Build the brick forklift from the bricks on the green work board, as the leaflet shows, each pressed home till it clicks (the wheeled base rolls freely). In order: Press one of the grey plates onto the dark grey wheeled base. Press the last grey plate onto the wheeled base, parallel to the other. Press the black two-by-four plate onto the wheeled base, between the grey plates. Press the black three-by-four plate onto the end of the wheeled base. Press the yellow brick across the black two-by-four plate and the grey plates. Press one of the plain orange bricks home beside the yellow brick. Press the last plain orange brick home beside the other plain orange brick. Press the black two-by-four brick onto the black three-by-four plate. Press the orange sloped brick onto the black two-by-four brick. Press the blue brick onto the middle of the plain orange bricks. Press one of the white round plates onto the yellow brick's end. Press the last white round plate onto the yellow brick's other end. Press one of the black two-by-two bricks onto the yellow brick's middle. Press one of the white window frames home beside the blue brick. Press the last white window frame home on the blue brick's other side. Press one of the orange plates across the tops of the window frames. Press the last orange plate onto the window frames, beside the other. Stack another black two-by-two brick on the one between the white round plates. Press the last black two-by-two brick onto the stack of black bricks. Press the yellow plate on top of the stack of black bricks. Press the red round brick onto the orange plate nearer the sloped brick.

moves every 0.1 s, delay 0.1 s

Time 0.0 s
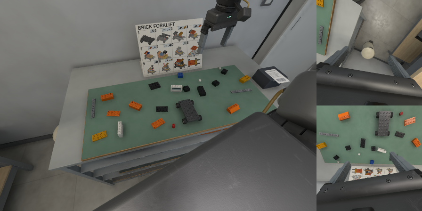C553 R554568375500600500413500452110e596484328 L355579300500600500413500452110e368500240 E471553

hold
B500500498
B500500494
B500500487
B500500480
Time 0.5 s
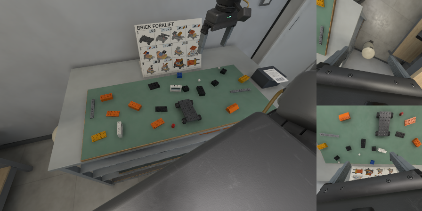C553 R554567375500600500413500452110e596484328 L355579300500600500413500452110e368500240 E471553

R502500500 B500500473
L502499501 B500500467
B500500461
L501500501 B500500455
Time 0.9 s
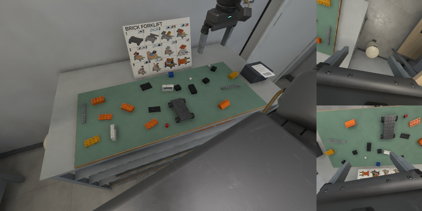C553 R555567375500600500413500452110e596484328 L356579300500600500413500452110e368500240 E471553

B500500449
B500500443
R501500500 B500500438
B500500435
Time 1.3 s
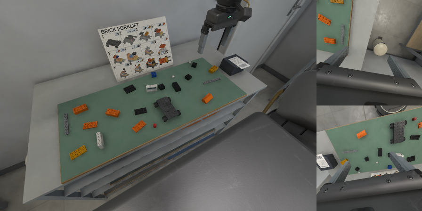C553 R555567375500600500413500452110e596485328 L356579300500600500412500452110e368500240 E471553

R501500499 L501499500 B500500430
R501500499 B500500426
B500500421
B500500419
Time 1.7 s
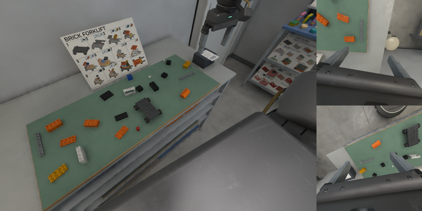C553 R555567375500600500413500452110e597485328 L356579301500600500412500452110e368500240 E471553

B500500416
L501500500 B500500414
R501500499 B500500413
B500500412
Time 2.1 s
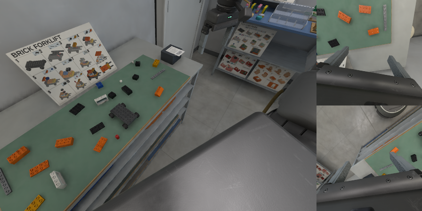C553 R555568374500600500413500452110e596485328 L356579301500600500413500452110e368500240 E471553

L500499500 B500500410
B500500411
B500500410
B500500411
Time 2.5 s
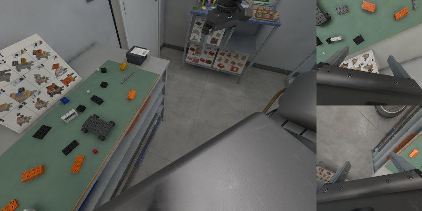C553 R555568374500600500413500452110e593485330 L356579301500600500412500452110e368500236 E471553

L500500499 B500500413
B500500415
B500500418
B500500420
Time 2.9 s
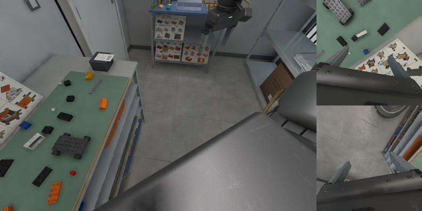C553 R555568374500600500413500452110e597485328 L356579301500600500412500452110e368500240 E471553

B500500423
R500499500 B500500428
B500500433
B500500437
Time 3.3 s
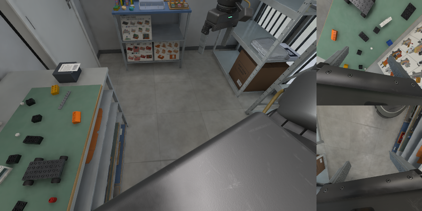C553 R555568375500600500413500452110e594485330 L356579301500600500412500452110e368500237 E471553

R499500499 L499500499 B500500442
B500500448
R499500500 L499500499 B500500452
B500500458
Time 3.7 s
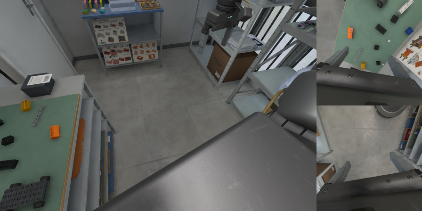C553 R555568375500600500413500452110e595485329 L356579301500600500412500452110e368500238 E471553

B500500465
R499499499 L499500499 B500500472
L499500498 B500500477
B500500484
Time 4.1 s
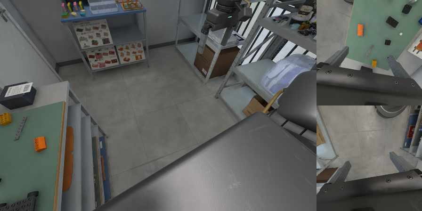C553 R555568375500600500413500452110e596485328 L355579300500600500412500452110e368500240 E471553

R498500500 L499500498 B500500490
B502500497
B510500500
B518500501
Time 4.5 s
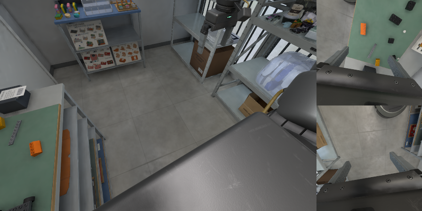C553 R554567375500600500413500452110e595485329 L355579300500600500413500452110e367500241 E471554

B518500501
B510500501
hold
B501500500
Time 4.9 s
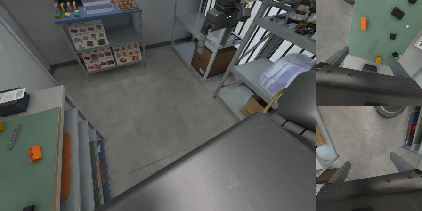C554 R555568374500600499413500452110e597484326 L356580300500600499412500452110e369500238 E471553

B502500500
B503500500
B504500500
B506500500
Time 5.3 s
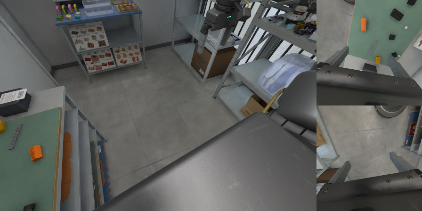C553 R554567375500600500413500452110e596485328 L355579300500600500413500452110e368500240 E471554

B507500500
B507500500
B507500500
B508500500
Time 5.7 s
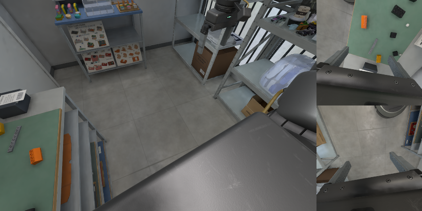C553 R554567375500600500413500452110e596485328 L355579300500600500412500452110e368500240 E471553

B509500500
B510500500
B511500500
B511500500
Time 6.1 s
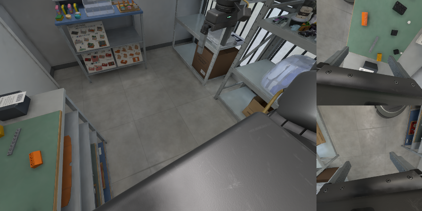C553 R554568375500600500413500452110e596484328 L355579300500600500412500452110e368500240 E471553

B511500500
B511500500
B511500500
B511500500
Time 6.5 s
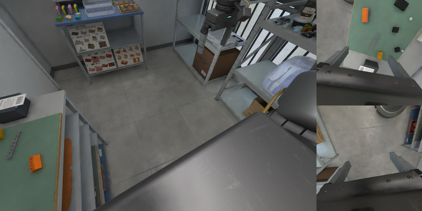C553 R554568375500600500413500452110e596484328 L355579300500600500412500452110e368500240 E471553

B511500500
B511500500
B511500500
B511500500
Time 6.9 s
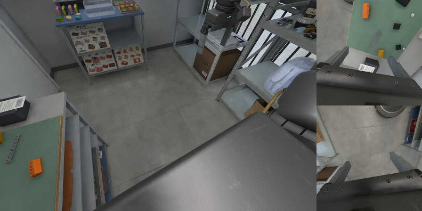C553 R554568375500600500413500452110e596484328 L355579300500600500412500452110e368500240 E471553

B510500501
B510500501
B510500500
B509500500
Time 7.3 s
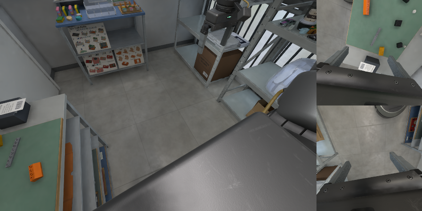C553 R554568375500600500413500452110e596484328 L355579300500600500412500452110e368500239 E471553

B508500500
B507500500
B507500500
B506500500
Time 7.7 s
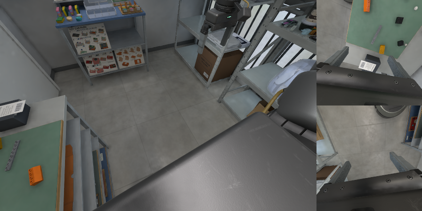C553 R554568375500600500413500452110e596484328 L355579300500600500412500452110e368500239 E471553

B505500500
B504500500
hold
B502500500
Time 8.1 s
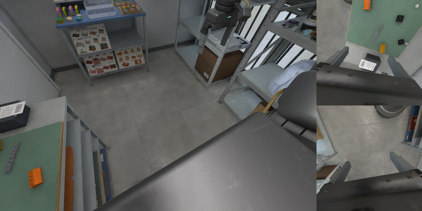C553 R554568375500600500413500452110e596484328 L355579300500600500412500452110e368500240 E471553

hold
hold
hold
hold
hold
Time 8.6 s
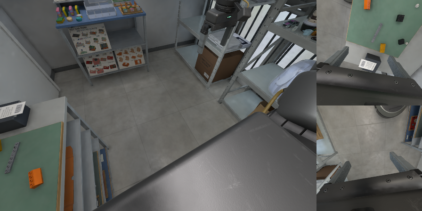C553 R554568375500600500413500452110e596484328 L355579300500600500412500452110e368500240 E471553

hold
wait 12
B500500494
B500500479
R501500500 L501500501 B500500460
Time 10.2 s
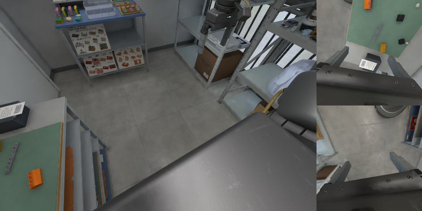C553 R555567375500600500413500452110e595484329 L356580300500600500412500452110e368500238 E471553

R503501500 B500500446
R504500499 L503498501 B502500438
R503499498 B505500437
B507501448
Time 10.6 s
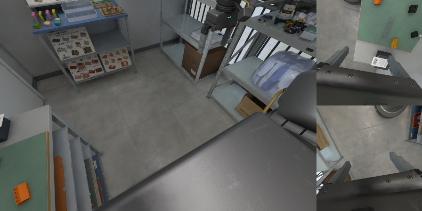C553 R555567375500600501413500452110e595485329 L355579301500600501412500452110e367500242 E471554

L498503504 B503501479
R496501502 L497502500 B507501496
R495497496 L497500494 B518501502
B533501500
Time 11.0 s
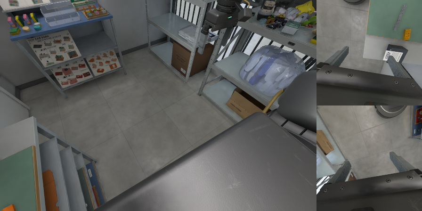C553 R554567375500600501413500451110e596485328 L355579301500600501413500451110e368500241 E471554

B546501497
B555501495
B560500494
B561500494
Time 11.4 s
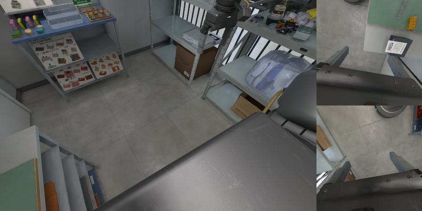C553 R554568374500600500413500452110e596484327 L355580300500600500412500452110e368500238 E471553

B558500495
B550500496
B539500495
B525500496
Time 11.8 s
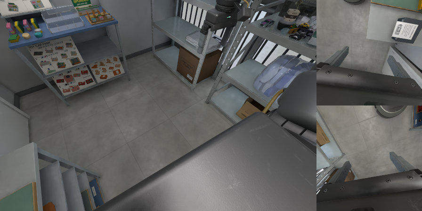C553 R554568375500600500413500452110e597484328 L356580300500600500412500452110e369500239 E471553

B510500497
B502500502
B499500511
B500500521
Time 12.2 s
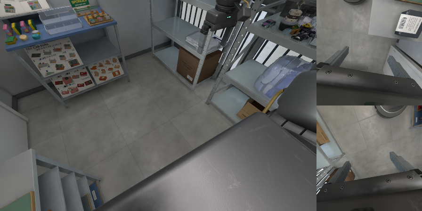C553 R554568375500600500413500452110e595485328 L355579300500600500412500452110e367500240 E471553

B500500528
L496503502 B500500533
R498500502 L498501500 B500500538
B500500544
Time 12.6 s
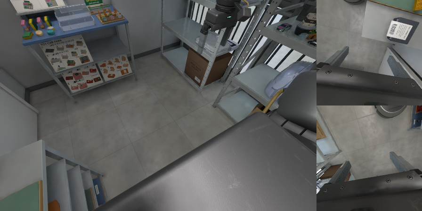C553 R554568375500600500413500452110e596484327 L355580300500600500412500452110e368500239 E471553

L501498497 B500500549
B499500555
R498500500 B500500561
L499501500 B500500567
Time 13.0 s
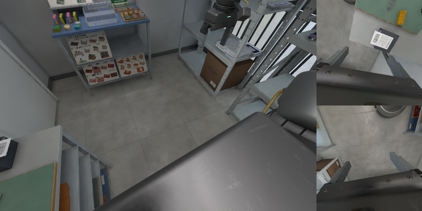C553 R554568375500600500413500452110e598484326 L355579300500600500413500452110e368500243 E471553

B500500570
B499500574
R500500499 L500499498 B500500578
B500500582
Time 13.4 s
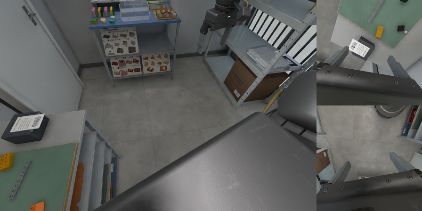C553 R554568375500600500413500452110e595484328 L355579300500600500412500452110e368500239 E471553

B500500584
B499500585
B499500587
R501499499 B500500590
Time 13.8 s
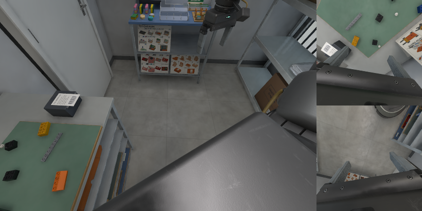C553 R554568375500600500413500452110e595484328 L355579299500600500412500452110e368500239 E471553

B500500589
L500500499 B500500590
B499500588
B500500587
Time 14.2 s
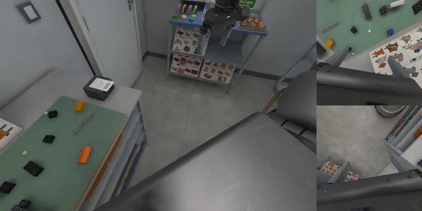C553 R554568375500600500413500452110e599484325 L355580299500600500412500452110e368500243 E471553

B500500586
B500500583
B499500580
B499500577
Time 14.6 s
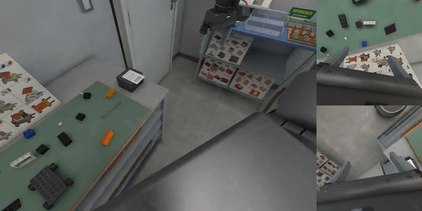C553 R554568375500600500413500452110e595484328 L355579299500600500412500452110e368500239 E471553

L501499500 B500500575
B500500569
B500500565
R501500500 L501500501 B500501559
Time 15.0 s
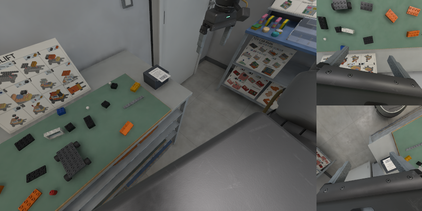C553 R554568375500600500413500452110e595484328 L355579299500600500412500452110e368500239 E471553

B500501555
B499501548
R501500499 B499501542
L501499500 B500501536
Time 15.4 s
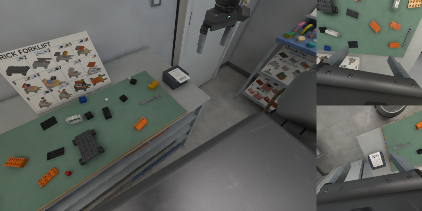C553 R554568375500600500413500452110e596484328 L355579300500600500412500452110e368500239 E471553

B500501530
R501500501 B500501523
L500500501 B500501515
R502500499 L501500501 B500501508
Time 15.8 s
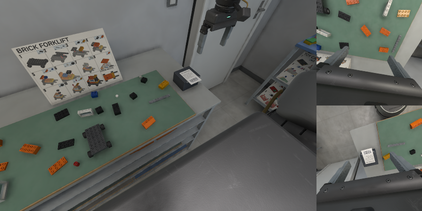C553 R554567375500600500413500452110e596484328 L355579300500600500412500452110e368500240 E471553

R502500499
hold
hold
L500500500
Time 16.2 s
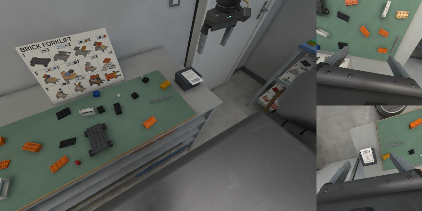C553 R554568375500600500413500452110e596484328 L355579300500600500412500452110e368500240 E471553

hold
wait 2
B500500500 E501500
E515499
E543498
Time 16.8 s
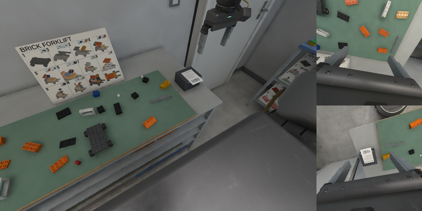C553 R555568375500600500412500452110e596484328 L355579300500600500412500452110e368500240 E471553

E578497
E610496
E628495
E631495
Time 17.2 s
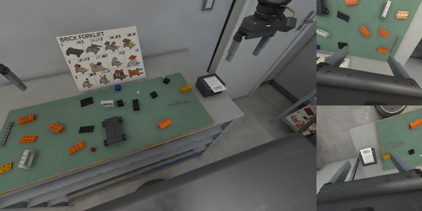C552 R596568351500600500402500482110e621485293 L384580343500600500402500482110e376500282 E490553

E616495
E586497
hold
hold
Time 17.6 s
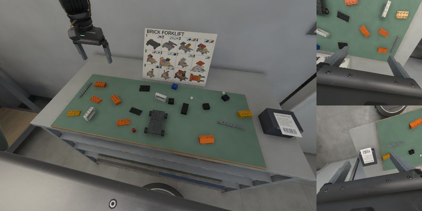C551 R640568293500600500405500530110e635485231 L448580385500600500405500530110e413501335 E518552

hold
hold
hold
hold
hold
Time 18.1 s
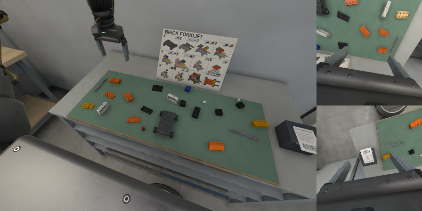C551 R641568289500600500405500532110e634485227 L452580387500600500405500533110e416501337 E519552

hold
R501499499
R503498497501501500500
R505497495502502500500
R507497493503502501500
R509496490503503501500
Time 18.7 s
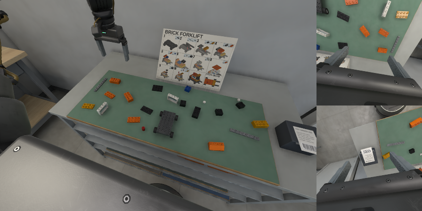C551 R643567287500600502406499534110e635486224 L452580387500600500405500533110e416501337 E519552

R512495488504503501500
R513495486505504501500e504504475
R514495485506504502500e504506471
R514496483507505502500e506509468
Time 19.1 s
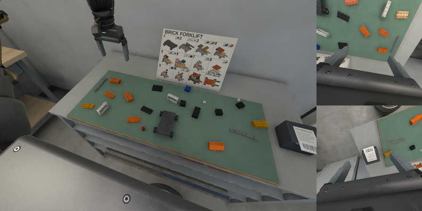C551 R648565283498600509408495538110e637488214 L452580387500600500405500533110e416501337 E519552

R514498481507505503500e508514466
R514500481508505503500e509517465
R513503481508505504500e509521465
R511505483509504505500e509525465
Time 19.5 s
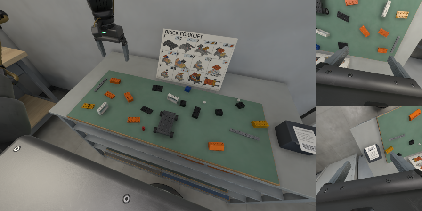C551 R653565275494598521411485544110e641494201 L452580387500600500405500533110e416501337 E519552

R509508484509503506500e510529466
R506510487510503506500e511533468
R504512491510502506500
R500515496510500507500
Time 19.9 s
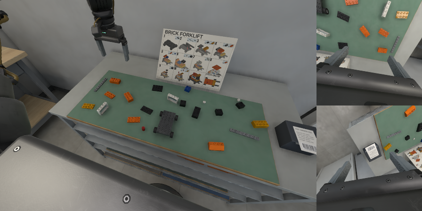C551 R656570270487593534415472544110e645507188 L452580387500600500405500533110e416501337 E519552

R497517501510499507500
R493518506511497508500
R489517512511495507500e513548493
R484515519511494507500e514549501
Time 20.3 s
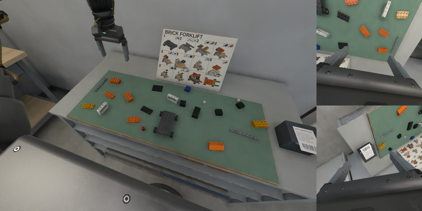C551 R654575272477586545416459536110e649524182 L452580387500600500405500533110e416501337 E519552

R480513525510492506500e515547509
R477510530510490506500e515544516
R473507534510488505500e514540523
R469503538511487503500
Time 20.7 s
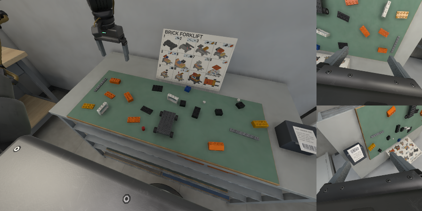C551 R644579285463576553416448517110e655540188 L452580387500600500405500533110e416501337 E519552

R466500539510486501500e511530535 Le499501500
R461498541509484500500e510526542
R456498544508481498500e510517551
R450505546507478496500e509512559
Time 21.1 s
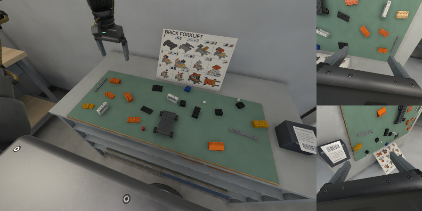C551 R628580301452571552415448492110e659551204 L452580387500600500405500533110e416501337 E519552

R449513544505476493500e504505562
R448522539502474491500e500500567
R450527531501474489500e497495564
R454530524499475487500e493489561
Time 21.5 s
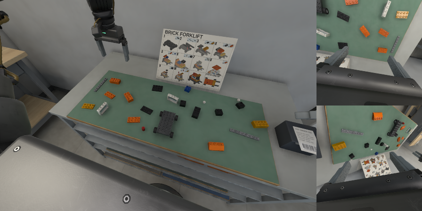C551 R611587313446575538417457465110e659552228 L452580387500600500405500533110e416501337 E519552

R460531518499476486500e490487556
R466530514499477485500e487483552
R472528511499477484500e485480549
R478526508499479483500e482475545
